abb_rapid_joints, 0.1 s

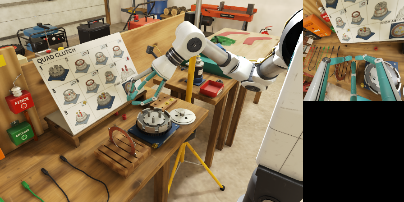R joints 21 43 -17 130 -128 82 -15, 495 -94 168, 54 40 -74, -31 -72 -62, 12, tips 0 -12 199, 10 6 199, -11 6 199. Torso joints 431. Base. Camera 59 414 591, 48 -69 -54, -82 -57 0
MoveAbsJ [20.7,42.6,-17.0,130.4,-128.2,82.1,-15.2], vmax, fine, tool0;
g_MoveTo 11.7;
Set_thumb [0.0,-12.1,199.3];
Set_index [10.4,6.3,199.3];
Set_middle [-10.7,6.5,198.9];
Set_torso [431.2];
Set_base [0.0,0.0,0.0];

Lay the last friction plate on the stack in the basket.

MoveAbsJ [42.4,32.1,-31.6,120.6,-126.8,104.5,-17.4], vmax, fine, tool0;
g_MoveTo 11.4;
Set_thumb [0.0,-12.2,199.3];
Set_index [10.4,6.1,199.2];
Set_middle [-10.7,6.6,198.9];
